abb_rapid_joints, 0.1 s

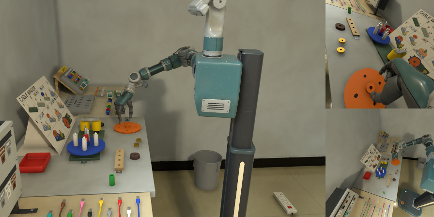R joints 89 78 -112 97 124 -44 -52, 466 -308 885, -10 9 -99, 60 80 1, 34, tips 15 13 124, 15 80 125, 6 43 74, -10 40 66, -22 40 59. Torso joints 708. Base. Camera 134 1171 1456, 8 -94 -32, -99 -10 3
MoveAbsJ [89.2,78.2,-111.7,97.2,123.9,-44.4,-52.4], vmax, fine, tool0;
g_MoveTo 33.9;
Set_thumb [15.1,12.9,124.4];
Set_index [15.3,80.3,125.4];
Set_middle [6.2,43.3,74.1];
Set_ring [-9.9,40.2,66.3];
Set_little [-21.7,39.5,59.4];
Set_torso [707.8];
Set_base [0.0,0.0,0.0];

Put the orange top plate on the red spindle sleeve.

MoveAbsJ [85.4,76.2,-109.0,93.1,128.0,-50.5,-63.7], vmax, fine, tool0;
Set_thumb [15.2,13.2,124.3];
Set_index [15.3,80.5,125.4];
Set_middle [6.1,43.3,74.2];
Set_little [-21.8,39.6,58.9];
Set_torso [709.4];
Set_base [-0.1,-0.3,0.0];
